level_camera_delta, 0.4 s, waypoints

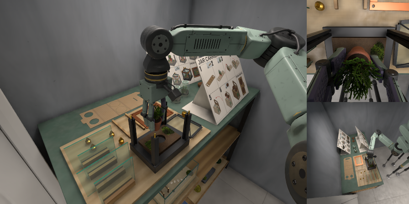R 4 313 389, -1 100 1, 74 0 67, 48. Base. Camera 444, -1 53 85, 100 1 0

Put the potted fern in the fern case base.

R514522488499500499487 B500500500
